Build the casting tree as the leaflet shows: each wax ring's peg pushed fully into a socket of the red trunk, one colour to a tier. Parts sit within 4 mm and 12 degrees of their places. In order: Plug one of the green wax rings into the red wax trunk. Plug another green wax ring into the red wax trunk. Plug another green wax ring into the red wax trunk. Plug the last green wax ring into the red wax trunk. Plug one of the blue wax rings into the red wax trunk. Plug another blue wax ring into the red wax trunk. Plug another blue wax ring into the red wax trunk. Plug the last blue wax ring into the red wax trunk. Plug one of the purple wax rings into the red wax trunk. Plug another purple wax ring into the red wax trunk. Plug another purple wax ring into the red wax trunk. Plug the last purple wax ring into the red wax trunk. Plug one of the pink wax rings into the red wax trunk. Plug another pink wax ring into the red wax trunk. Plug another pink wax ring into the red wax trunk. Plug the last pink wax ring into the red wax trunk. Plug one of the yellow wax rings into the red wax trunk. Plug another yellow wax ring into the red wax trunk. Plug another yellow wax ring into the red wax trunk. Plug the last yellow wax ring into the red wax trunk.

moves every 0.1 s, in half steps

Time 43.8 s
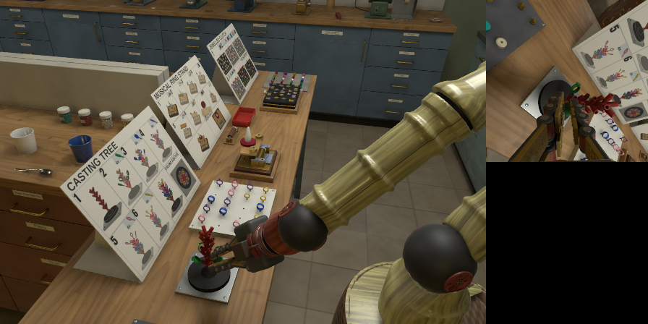C533 R486660395445573540462435566009e607547383

R490514503
R500504508
hold
hold
hold
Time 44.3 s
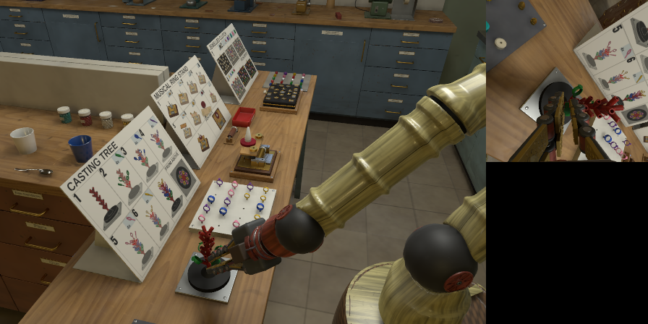C533 R485661396445573540462435566009e605547382

hold
hold
R504496505
hold
hold
hold
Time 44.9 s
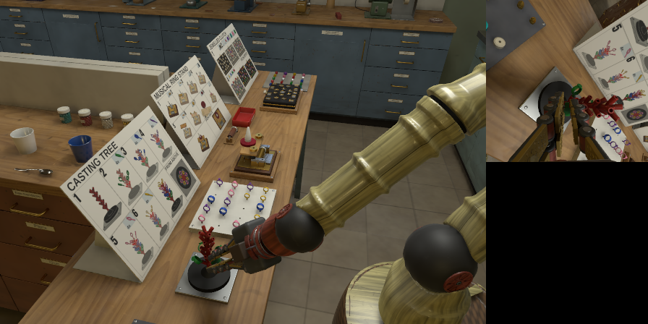C533 R485661397445573540462435566009e605547382

R499500504
R497504505
R497504505
R499504504
R502502506
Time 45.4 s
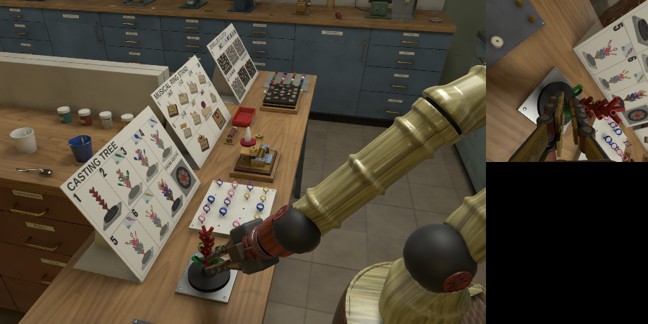C533 R485663398445573540462435566009e604548382

R502502506
hold
hold
hold
R499502504
R499506509
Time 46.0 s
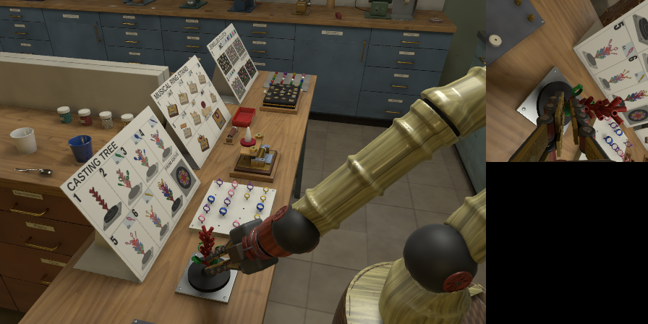C533 R484664398445573540462435566009e603548382

R499508509
R499506509
hold
hold
R501500504500500500510
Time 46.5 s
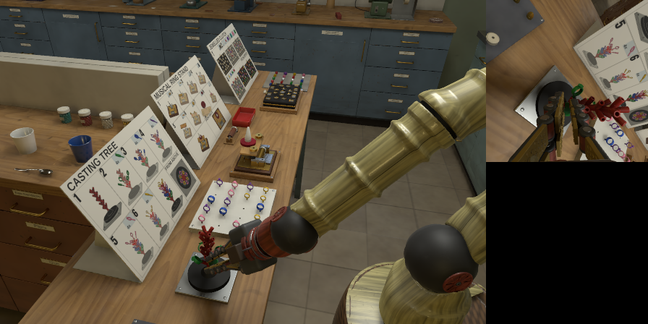C533 R484665399445573540462435566009e602549381

R501500502
hold
hold
hold
R503498501
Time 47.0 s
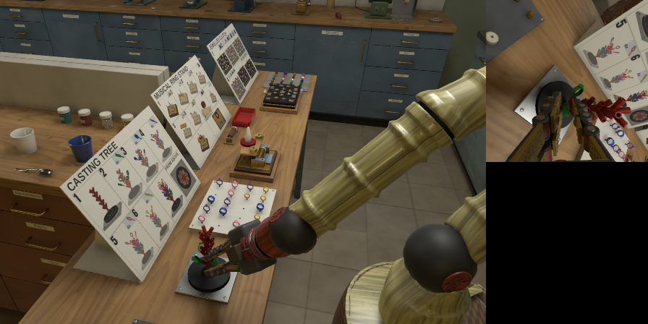C533 R483665399445573540462435566017e602549381

hold
hold
hold
hold
R504492499
R506486494
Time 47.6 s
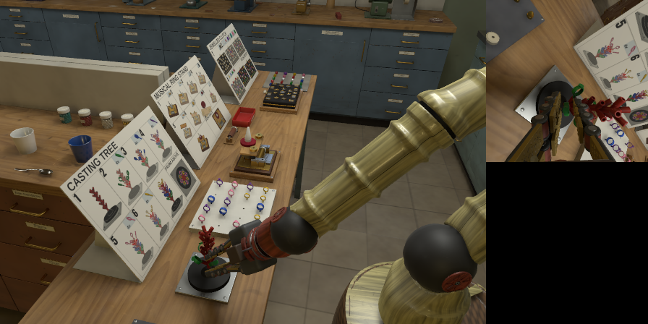C533 R484665399445573540462435566019e603549381

R515474489
R524464489498502501497
R539456505494506500500
R551454524487510498500
R557462549478516496500
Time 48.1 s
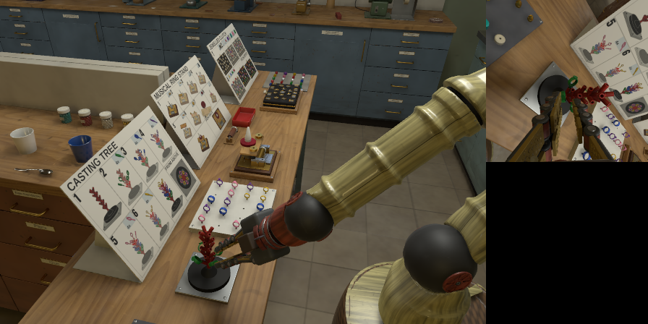C533 R490658398445574539463437569017e614545383

R552474568471524494500
R541486573466530492500
R530494570464534490500
R522500571464538490500
R521506575461542489500
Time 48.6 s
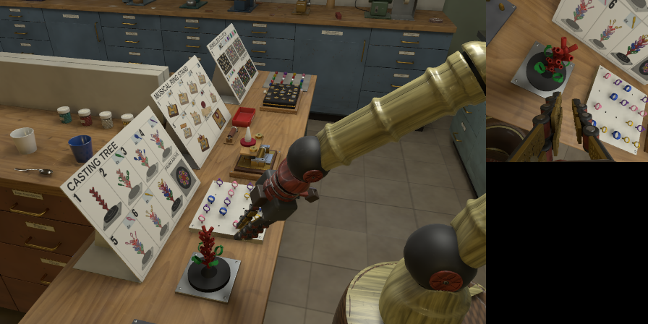C533 R501653416459588526482464592016e613536376

R523514587457548484500
R524524597457552482500
R522542600465548481500
R523558594476538484500
R520562571486524488500
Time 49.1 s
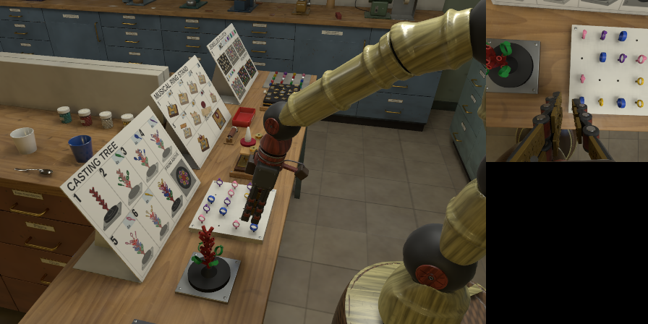C533 R506662439479598506517497598016e589534385

R517556547494514494500
R511538522
R506520506
R502506499
hold
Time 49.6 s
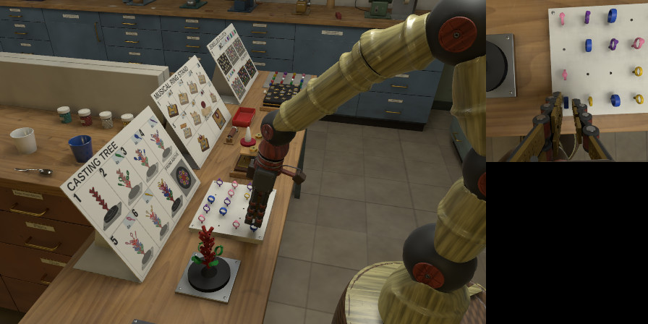C533 R508671446482598504523500597016e581536392

hold
hold
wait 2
R503498497
hold
hold
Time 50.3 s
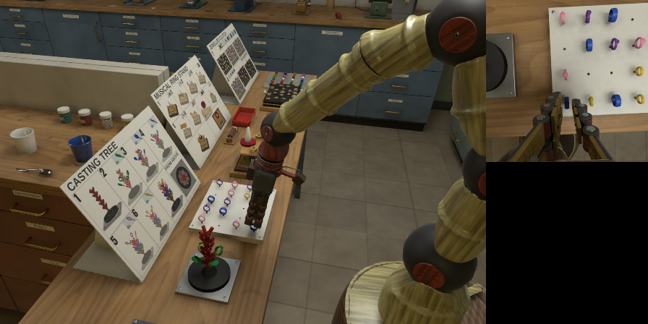C533 R508672445482598505523499597016e581536392

hold
R502502499499500498500
R502508499
R502514499
R502514499
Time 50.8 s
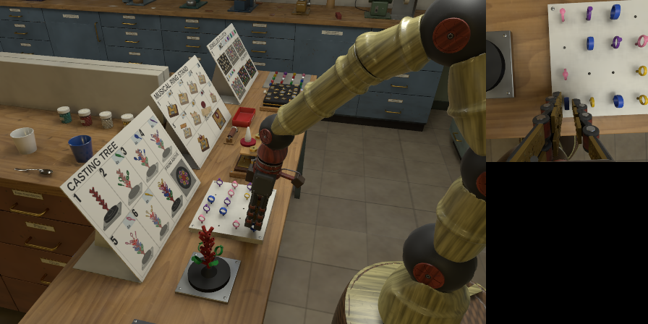C533 R507674445483599505523499597016e580536393

R502508499
R502502499500500500500
R502500499
R502498499500500500484
hold
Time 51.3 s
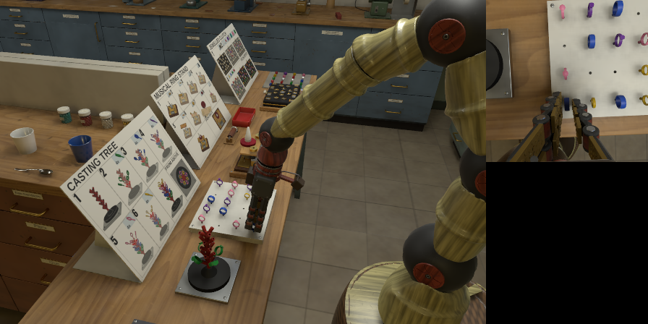C533 R508676445484599504523500597016e579537394

hold
R502498499
hold
hold
hold
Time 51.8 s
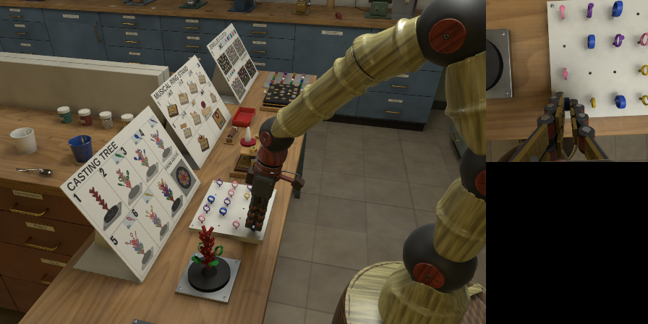C533 R508675445484599504523499597008e579537394

hold
hold
hold
R502492499
R502484499
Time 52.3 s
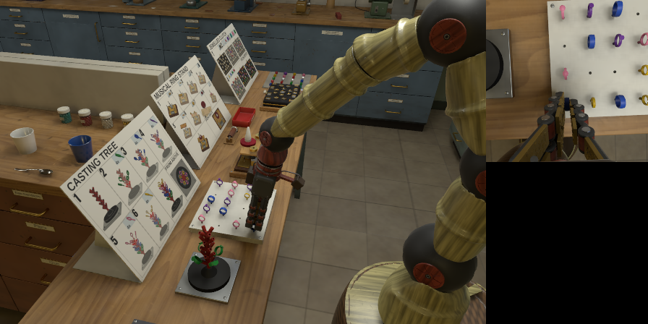C533 R508675445484599504523500597007e579537394

R501468497500498500500
R502452493501494502500
R501434475502480506500
R499426454505466511500
R496432445509448516500
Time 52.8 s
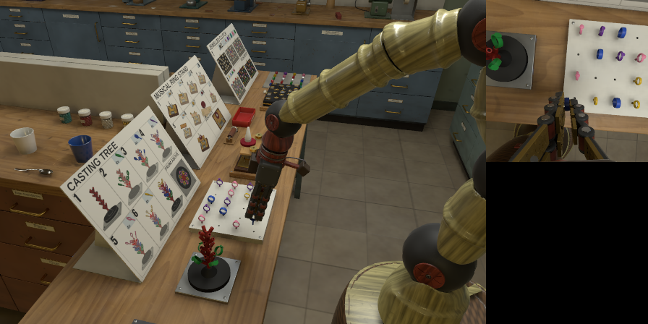C533 R507661439478597505506497600007e589534386

R496448445513436521500
R495464451515432522500
R495474458517434522500
R496480459522436523500
R495480462524438524500
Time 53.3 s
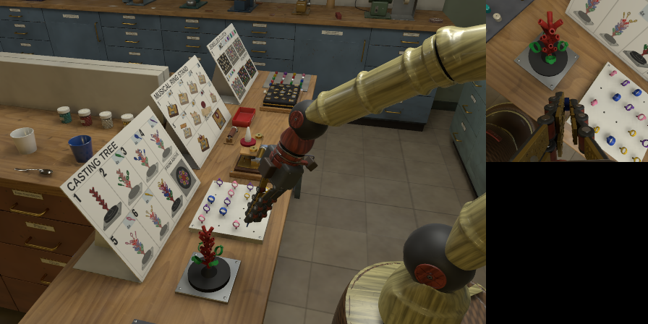C533 R506653427458591502453476585007e604535374

R496484461526440523500
R494484460528440523500
R488488455530442524500
R483490451533444525500
R474496443534448523500
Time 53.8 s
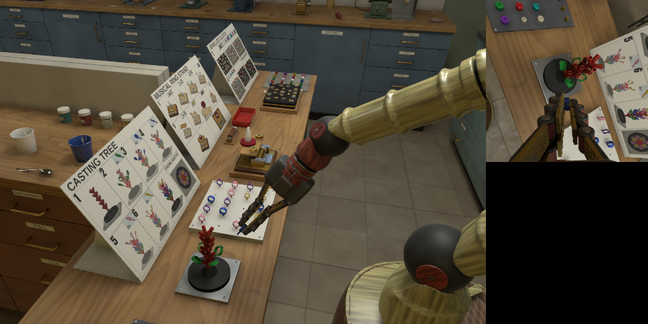C533 R502651415440580499427446542007e616541366

R463504440531454520500
R456518451523468514500
R458526471514480510500
R469522489
R485512498
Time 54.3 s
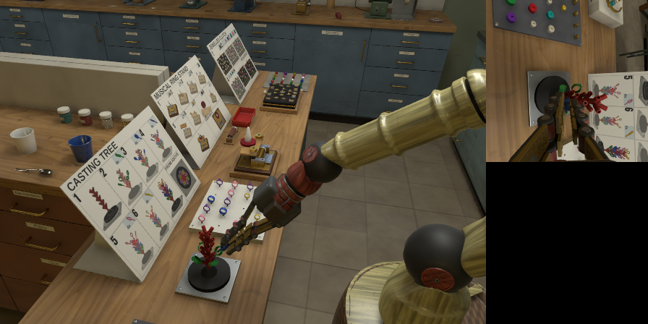C533 R492656406434575498426435517007e617547370

R496502501
hold
hold
hold
R501498502
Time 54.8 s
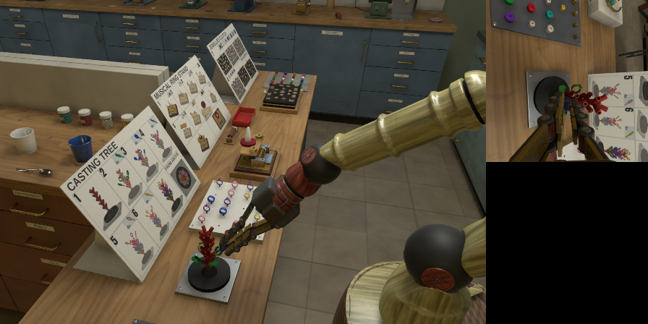C533 R492656406434575498426435518007e617548370

R501498504
hold
hold
hold
R501500502
R497502503
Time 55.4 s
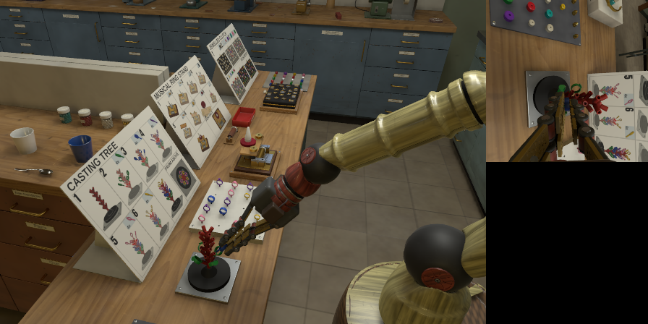C533 R492656407434575498426435518007e616548370

R497502503
R497502503
R499502503
R499502503
hold
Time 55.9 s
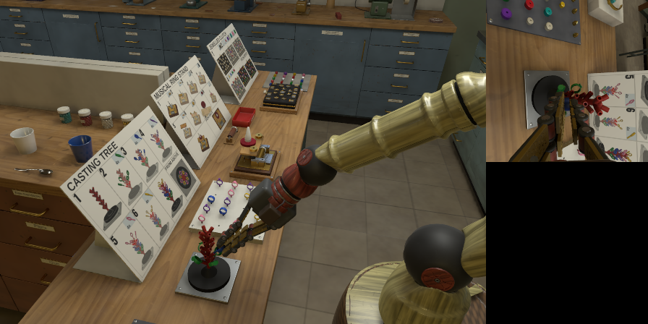C533 R491658407434575498426435518007e614548371

hold
R503498501
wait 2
R499502503
R495506504
R492508502
R494506502
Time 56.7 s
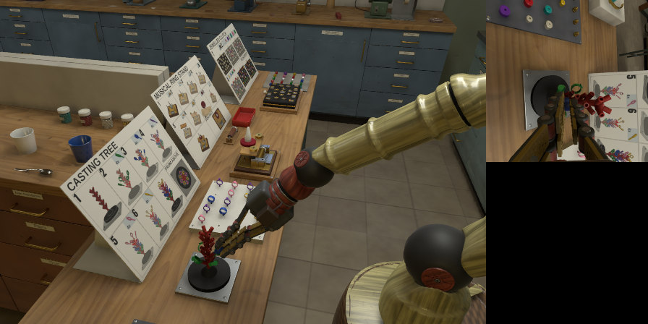C533 R489659407434575498426435518007e612549372

R499502503
hold
hold
R501500502500500500510
R503498501500500500509
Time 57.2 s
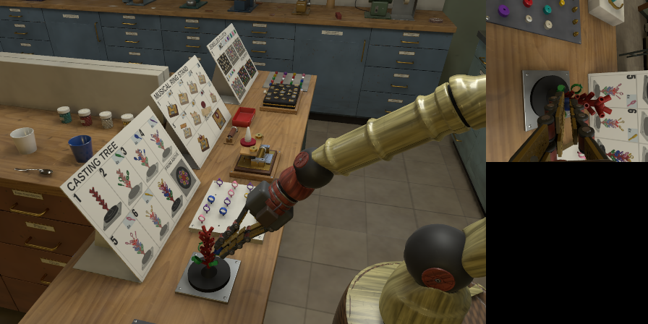C533 R489659407433575497426435518007e612549372

hold
hold
hold
hold
hold
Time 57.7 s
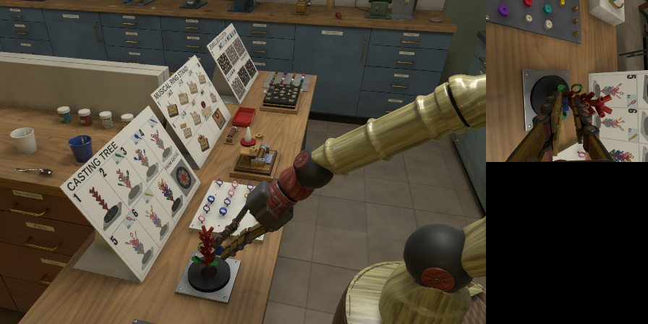C533 R489660408434575498426435518016e612549372

hold
R506492500
R513486500
R524472503497502499500
R531460513495506497500
R533454540490512495500
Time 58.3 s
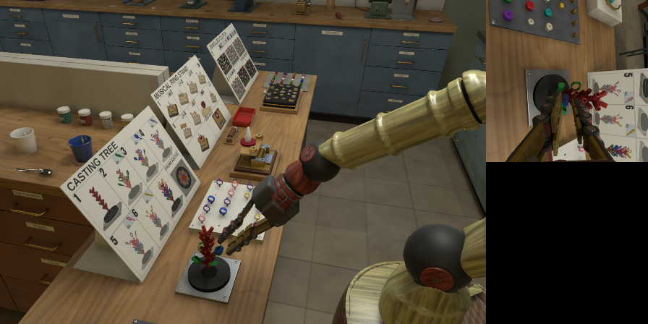C533 R493655408434575498426436520016e617547369

R528460569482522491500
R514476588472538485500
R501492592466552479500
R492502582464558478500
R488508571466560477500
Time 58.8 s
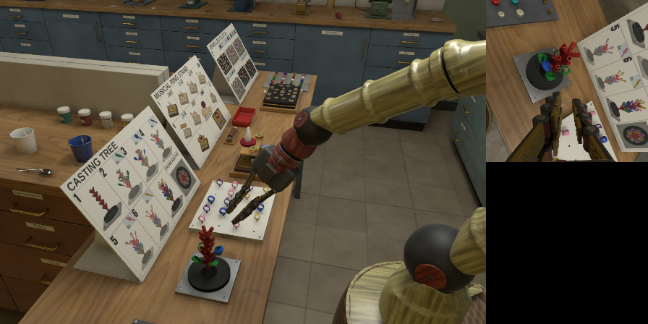C533 R496650427444583500432454558016e605539373

R489510560468562478500
R489510554471562480500
R487512552473562481500
R487516552476562482500
R486520557478564482500
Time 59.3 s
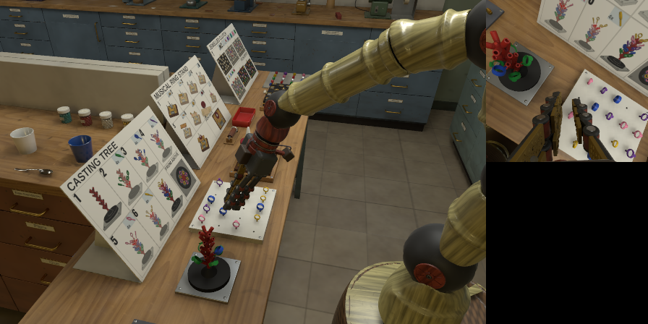C533 R492654442460592502470484594016e589535385

R483524562480564483500
R479536569485562484500
R479550574487556485500
R484560564493542490500
R491560545496526495500
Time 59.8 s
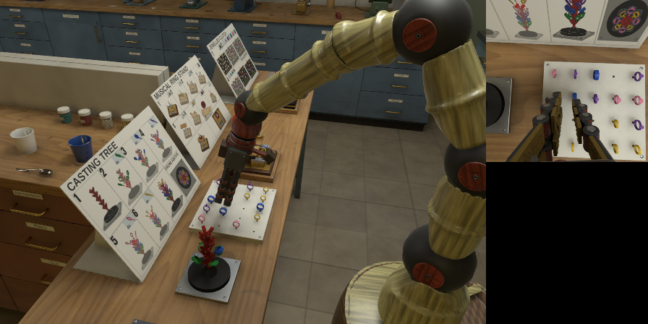C533 R487665459475597505518500598016e570539401

R498544521499512498500
R502524506
hold
hold
hold
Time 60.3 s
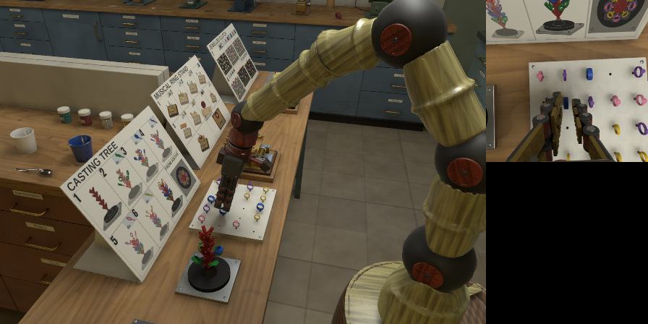C533 R486672462476597506523500597016e566541405

hold
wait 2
R501496497
R501496496
hold
hold
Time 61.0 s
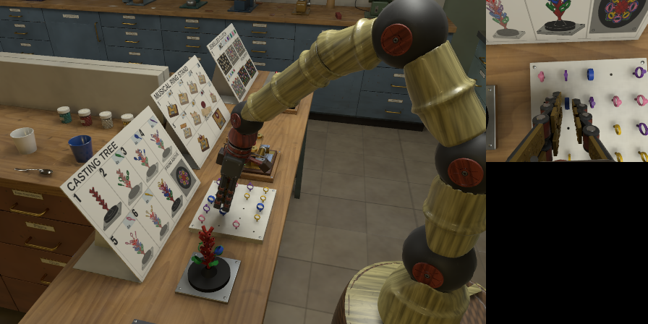C533 R486672462476597506523500597016e566541405

hold
R502504499
R502510499500502500500
R502514499
R501514497
R503510497
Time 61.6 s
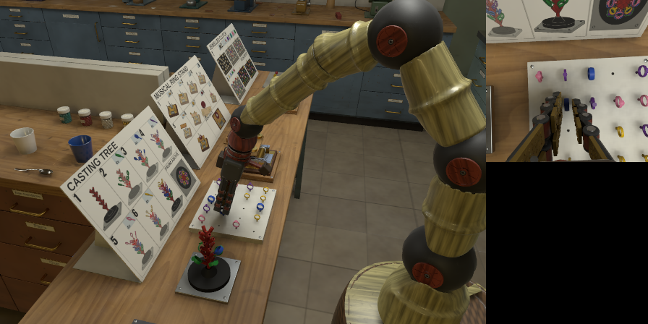C533 R486674462477597506524500597016e565542406

R504504499
R502498499
hold
R501496497502500499484
hold
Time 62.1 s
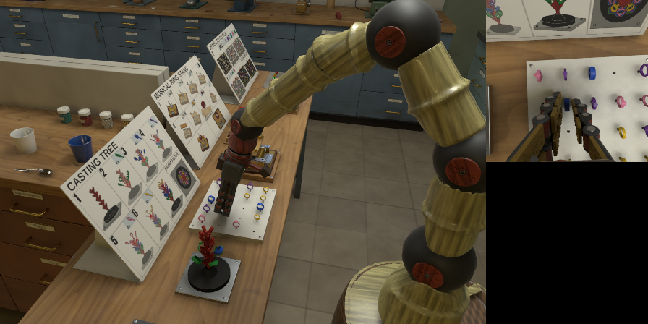C533 R486676462477597506524499597016e565542406

R502498499500500500500
R502498499
hold
hold
hold
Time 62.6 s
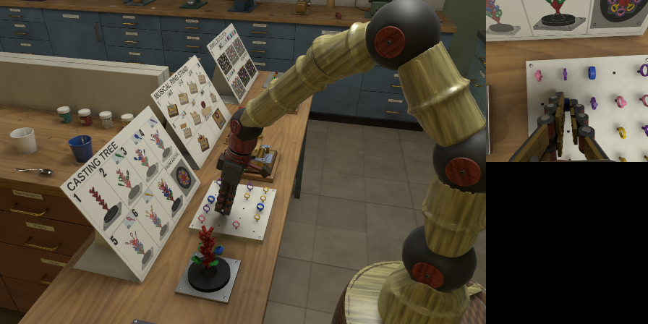C533 R486676462477597506524499597008e564542406

hold
hold
hold
R502492499
R501484497
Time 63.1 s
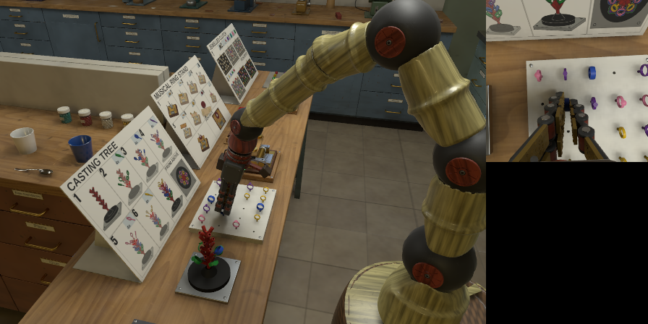C533 R486675462477597506524499597007e565542406

R501470497
R500456494498500501500
R501438477492500502500
R500424458485500505500
R500422437467500508500
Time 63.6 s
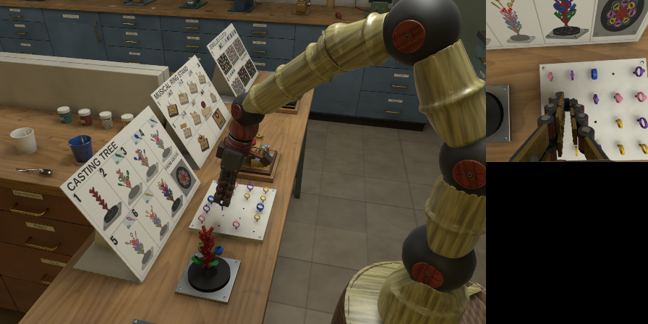C533 R486663457475597502524504597007e571538401

R501432420447500512500
R497446409434500516500
R495462403430500517500
R492482400440500514500
R492498400454500512500
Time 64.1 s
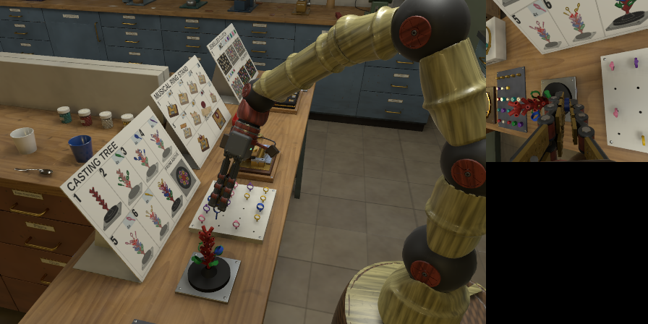C533 R485652435464583456521553582007e572538403

R492514414473500506500
R496522439487500504500
R497522463
R499514484
R502504493
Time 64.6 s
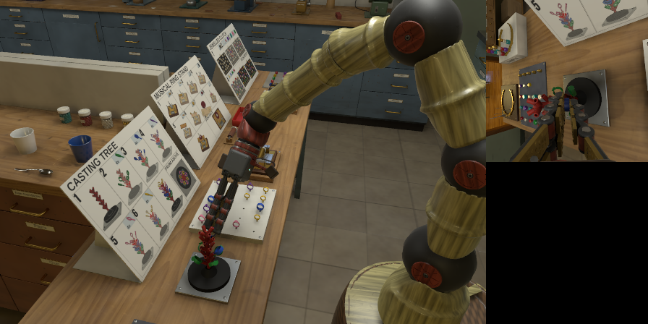C533 R483657421462575446519563575007e570540403

hold
hold
hold
R501500497
R501502496
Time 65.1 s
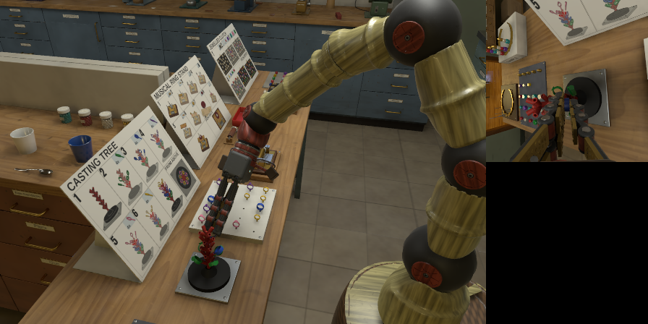C533 R483657421462575446519563575007e570540403

R501502496
R501502496
R501502496
R500502494
hold
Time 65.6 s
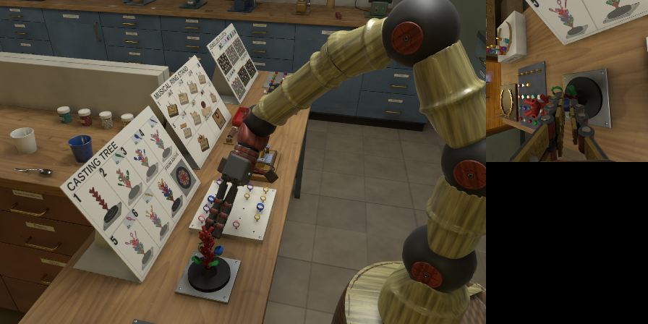C533 R483658420462575446519563575007e570540403

hold
hold
R501502496
R500506492
R499508490
R500506492
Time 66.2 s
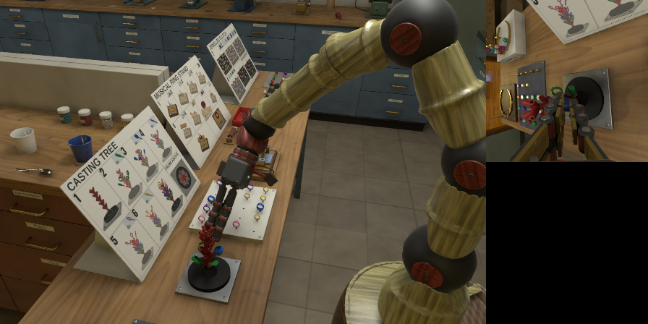C533 R482660418462575446519563575007e569540403

hold
hold
R502500499500500500510
R502498499500500500509
hold
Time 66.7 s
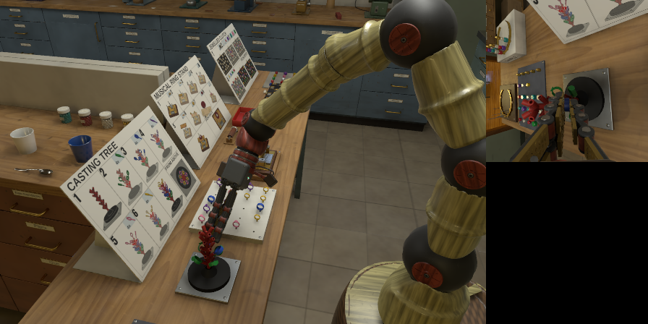C533 R482660418462575446519564575007e569540404

hold
hold
hold
hold
hold
R503494501
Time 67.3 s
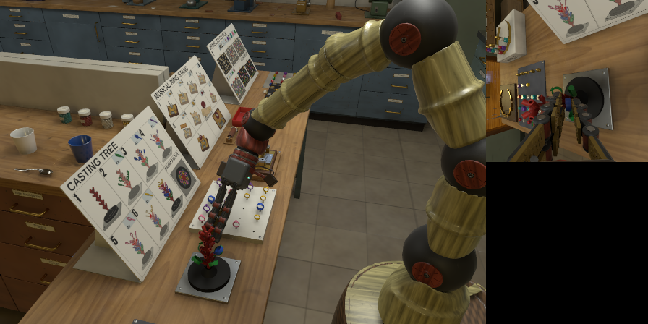C533 R483660418462575446519564575016e569540404

R504490505
R508476519
R514464533502500499500
R528462556508500498500
R541468573514500498500
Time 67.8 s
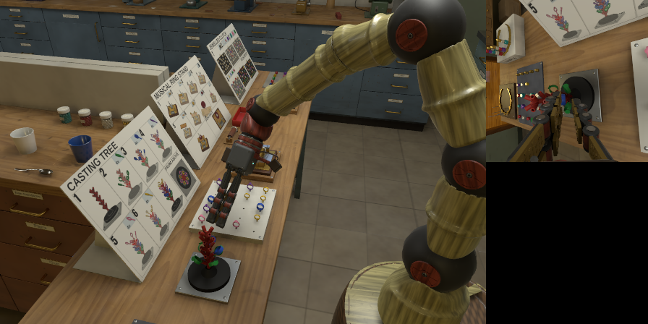C533 R487654427462577449520561577016e572539403

R551478585524500495500
R556490587535500491500
R559504584546500488500
R561512582555498487500
R560522578556498485500
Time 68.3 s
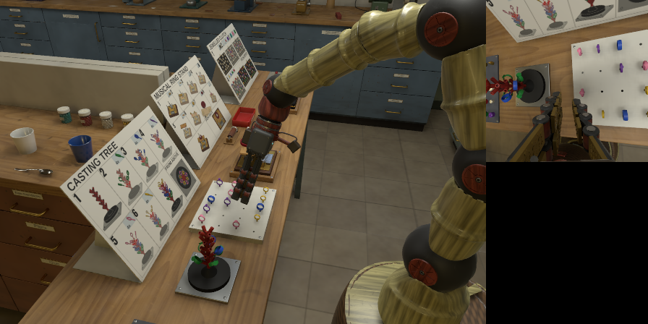C533 R501654449469593479522529593016e580536398

R557534577552500486500
R552548574543500489500
R548558567531498491500
R536562548519500494500
R524556530510500497500
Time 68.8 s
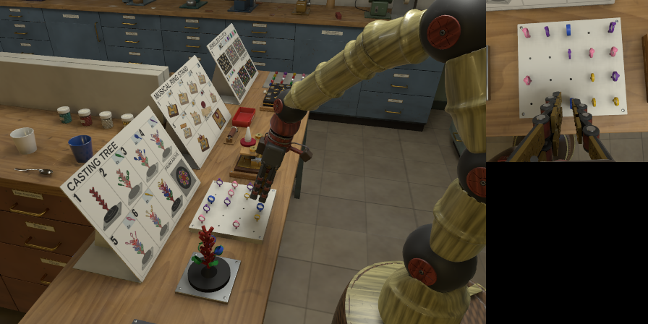C533 R512667466476597505523501597016e581537397

R512538513506500498500
R505520503
hold
R503500497
hold
